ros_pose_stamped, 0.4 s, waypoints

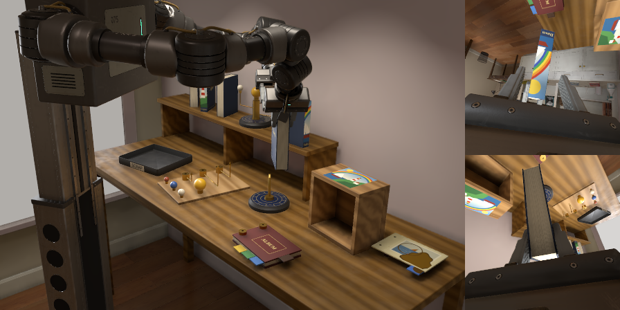R 553 67 405, -20 57 -80, -94 -34 0, 35. L 504 201 412, 24 -67 -70, 94 34 0, 58. Base. Camera 808 -1198 788, -28 89 -35, 95 30 0
right_pose: {position: {x: 0.5528, y: 0.0670, z: 0.4050}, orientation: {x: -0.776, y: 0.545, z: 0.259, w: 0.185}}
right_gripper: {position: 0.0349}
left_pose: {position: {x: 0.5043, y: 0.2011, z: 0.4122}, orientation: {x: 0.531, y: 0.755, z: -0.220, w: 0.316}}
left_gripper: {position: 0.0580}
base: {forward: 0.0000, left: 0.0000, turn_left: 0.000}

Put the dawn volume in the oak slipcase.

right_pose: {position: {x: 0.5521, y: 0.0663, z: 0.4080}, orientation: {x: -0.775, y: 0.543, z: 0.263, w: 0.188}}
right_gripper: {position: 0.0000}
left_pose: {position: {x: 0.5291, y: 0.1304, z: 0.3703}, orientation: {x: 0.531, y: 0.755, z: -0.219, w: 0.316}}
base: {forward: -0.0001, left: 0.0000, turn_left: 0.000}
